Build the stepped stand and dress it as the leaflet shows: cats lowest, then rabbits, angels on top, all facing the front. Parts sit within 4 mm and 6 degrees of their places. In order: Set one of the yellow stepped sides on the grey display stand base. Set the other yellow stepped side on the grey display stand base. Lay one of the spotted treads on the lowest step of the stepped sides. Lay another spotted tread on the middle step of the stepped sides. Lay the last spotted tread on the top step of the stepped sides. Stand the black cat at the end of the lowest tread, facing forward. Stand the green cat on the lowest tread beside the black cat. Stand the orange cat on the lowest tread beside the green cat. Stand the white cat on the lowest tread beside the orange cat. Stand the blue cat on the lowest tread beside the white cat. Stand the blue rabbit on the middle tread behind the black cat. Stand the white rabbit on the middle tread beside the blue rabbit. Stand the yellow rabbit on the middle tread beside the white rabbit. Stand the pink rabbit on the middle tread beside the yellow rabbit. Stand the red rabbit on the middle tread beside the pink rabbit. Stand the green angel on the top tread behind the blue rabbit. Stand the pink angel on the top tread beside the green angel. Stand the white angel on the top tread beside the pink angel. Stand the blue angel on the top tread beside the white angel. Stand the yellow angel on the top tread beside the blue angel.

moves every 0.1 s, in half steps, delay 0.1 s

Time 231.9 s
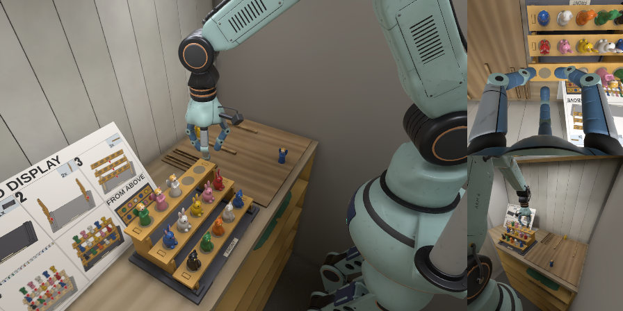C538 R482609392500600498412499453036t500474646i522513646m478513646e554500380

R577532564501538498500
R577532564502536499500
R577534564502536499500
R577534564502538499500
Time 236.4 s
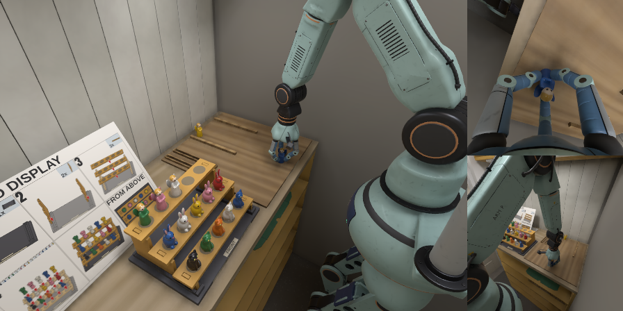C538 R540653441500600500413500550017t500485646i515509646m486508646e561509415

R471440477500484500500
R448438460500472500500
R430446448500462500500
R422454440500458500500
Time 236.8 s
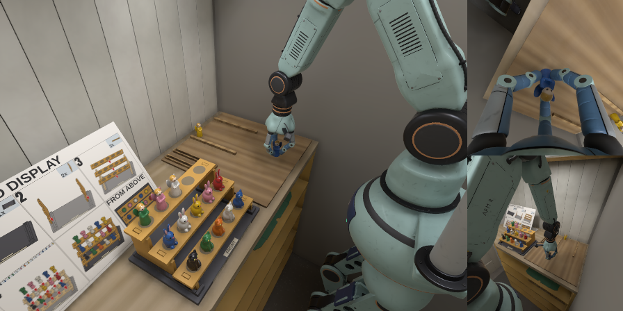C538 R530640433500600501405500532017t500485646i515509646m486508646e563502403

R422458438498458501500
R422458440498458501500
R423458442498458501500
R420458440500458500500
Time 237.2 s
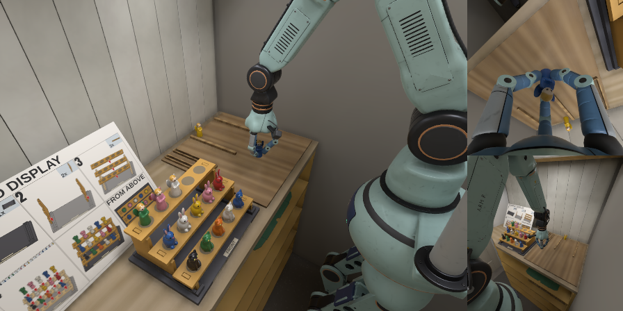C538 R515632422500600500400500505017t500485646i515509646m486508646e561500396

R422460438500458500500
R422460440498458501500
R420458440498458501500
R422460440498458501500
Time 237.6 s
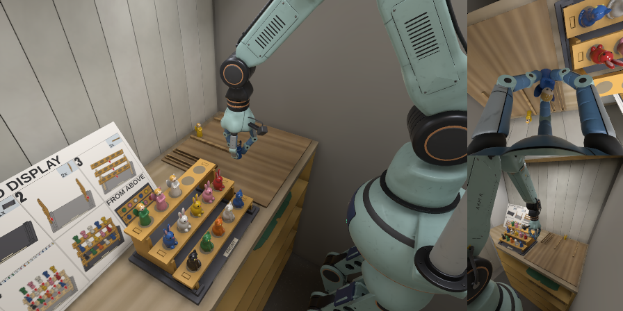C538 R498623408501600501404501473017t500485646i515509646m486508646e558500388

R422460440498458501500
R422458440501458502500
R422460440501458502500
R422468440498458501500
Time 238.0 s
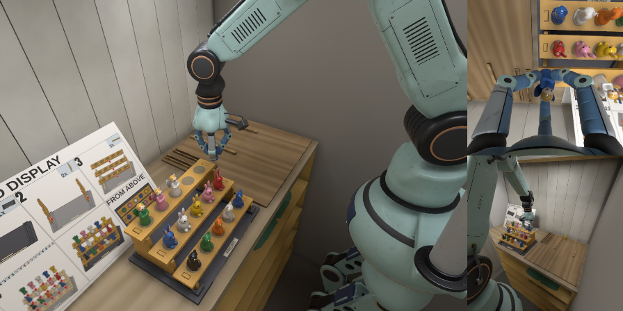C538 R478613394500600501420501441017t500485646i515509646m486508646e551503381

R427498445498462501500
R436530453500466500500
R459548469501478502500
R484548488
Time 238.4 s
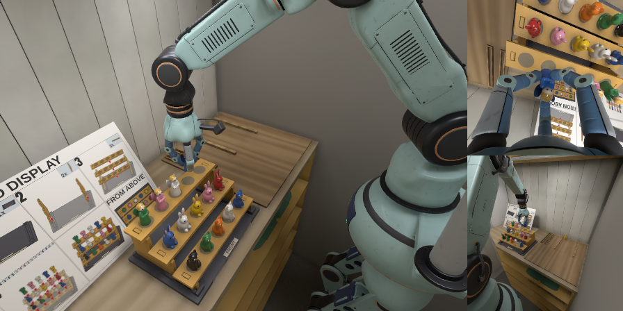C538 R465617384501600501436501423017t500485646i515509646m486508646e541511378

R499528498
Ri488491493m513494493
R500500500500500500500
hold
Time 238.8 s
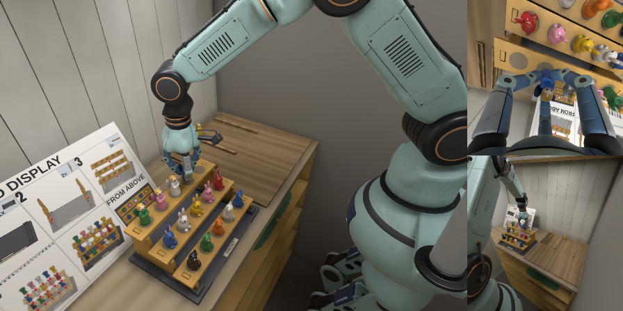C538 R465621383500600501436500423017t500485646i516509646m487508646e540512378

hold
R501506504497502497500
R503512505497502495500
R501516504497502495500
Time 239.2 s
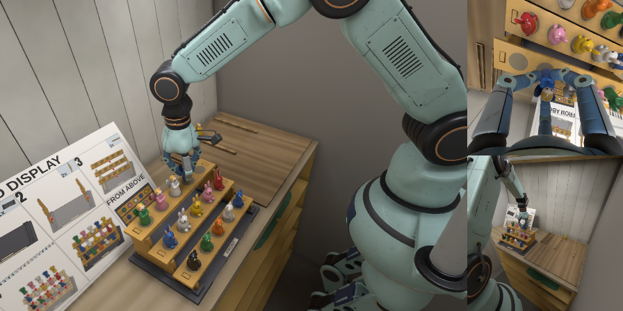C538 R465622384502600499436501423017t500485646i516508646m487508646e538514378

R501516502t500507497i490494495m509495496
R501512502499500498500t500502499i496498499m503498499
R502504499499500498500t500499500i501501500m499501500
R500500500t500497500i503502500m497502500
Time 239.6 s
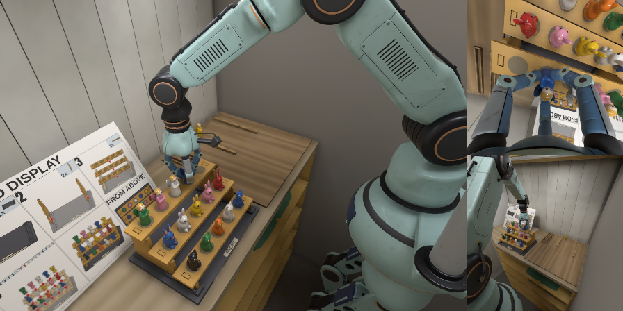C538 R466624384504600498436501424019t500484646i517509647m486509646e537515379

Rt500495500i504502500m496503500
Rt500491500i507504500m493504500
Rt500493500i505503500
Ri502502500
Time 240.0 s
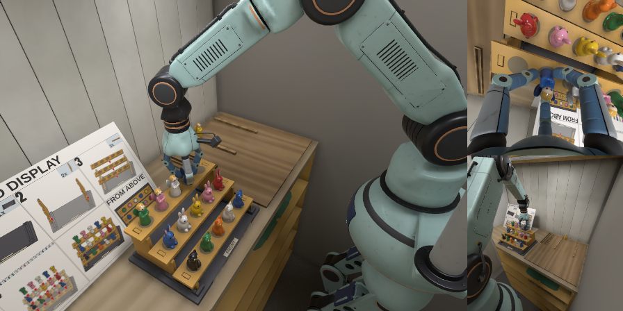C538 R465625384504600498436501424033t500476646i522512647m480512646e537515379

hold
Ri499500500
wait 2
R500478500
R498452501
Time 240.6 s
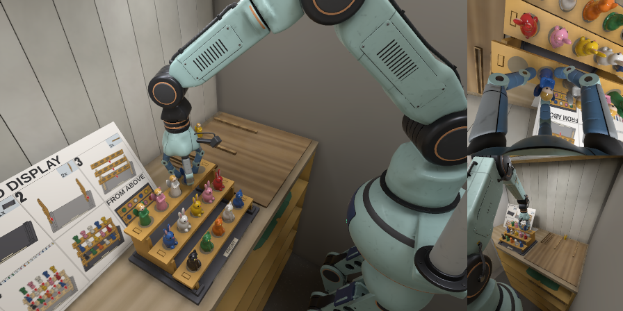C538 R465623384504600498436501424035t500475646i522513647m478513646e537515379

R499424502
R498410507
R496418530501502502500
R496442557501504504500t500504500i496497500m504497500
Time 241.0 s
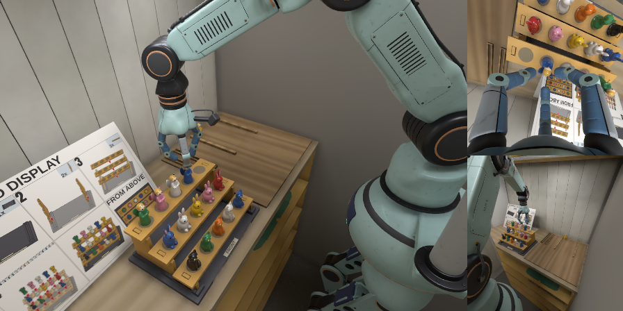C538 R465605387503600498435501424035t500475646i522513647m478513646e543509379

R497486582503506505500
R498522594504508507500t500504500i496498500
R499540598504508509500i497498499m503498499
R499540598504508509500t500505498i492496497m507496497
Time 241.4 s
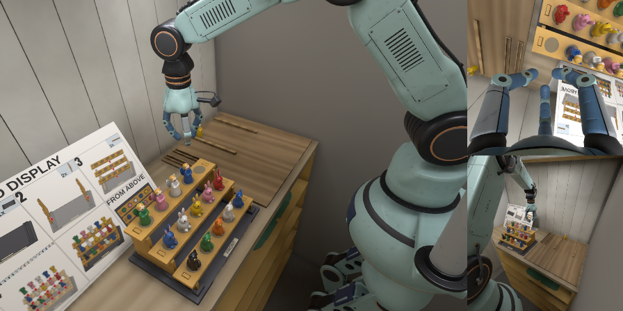C538 R464607406498600500431499427026t500479646i518510647m482510646e544510387

R499540598504508509500t500502499i497498499m503499499
R499540598504506507500t500505498i493496497m506496497
R499538598504506507500t500499501i500500501m499500501
R497540598504508509500t500498502i504502502m497502502
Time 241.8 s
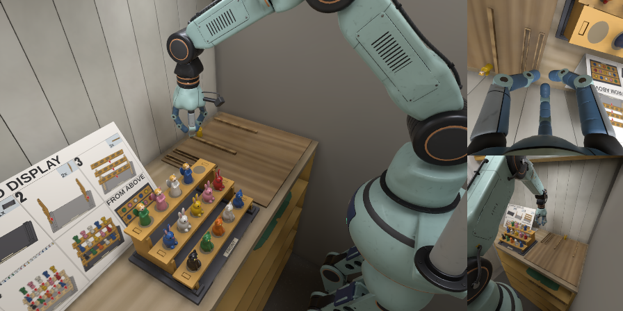C538 R464615425493600502428497431015t500483645i513507644m487508644e542514394

R499540598504508509500t500497502
R498538596504508509500
R499538598504508509500
R499540598504508509500
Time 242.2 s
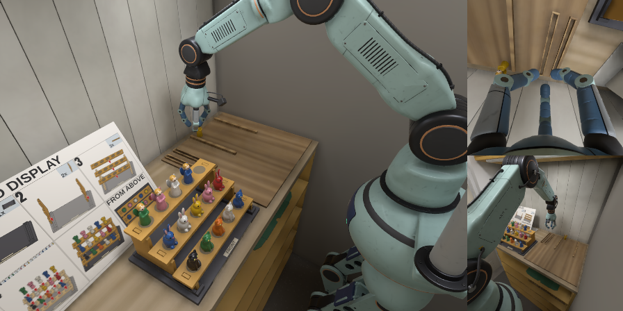C538 R464624449486599506424493436023t500480647i517510647m483510646e540523407

R499540598504508509500
R499540598503508510500
R498538596503506510500
R497536592504506509500
